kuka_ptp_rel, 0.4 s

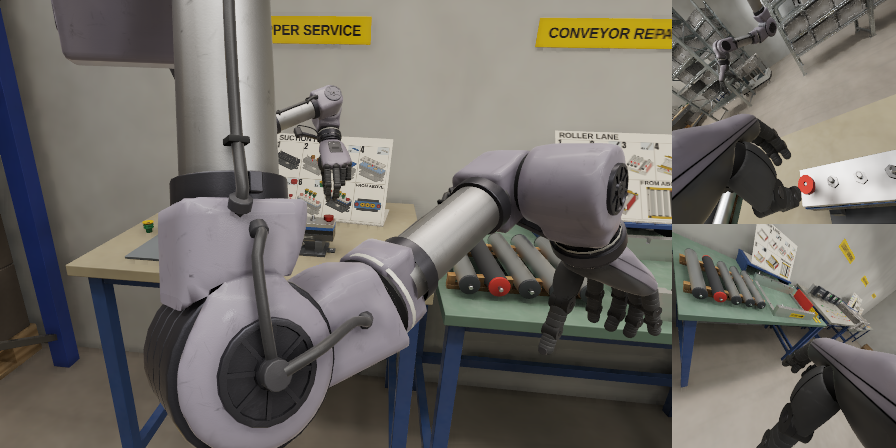R joints -15 22 125 14 -71 13, 400 -340 167, 0 0 -100, 100 0 0, 96, tips 15 -12 123, 26 105 124, 5 106 125, -16 106 122, -40 102 103. L joints 17 28 91 68 -113 -90, 433 349 166, 1 0 -100, 27 96 0, 37, tips 15 -21 124, 23 -73 126, 5 -73 125, -11 -40 66, -27 -38 59. Torso joints 633. Base. Camera -66 -555 444, 47 82 -33, 87 -49 2

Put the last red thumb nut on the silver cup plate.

R: PTP_REL {A1 0.03, A2 -0.08, A3 -0.01, A4 -0.03, A5 -0.02, A6 -0.04}
L: PTP_REL {A1 0.18, A2 0.95, A3 1.78, A4 1.75, A5 -0.72, A6 1.97}
L: GRIP(36.8)
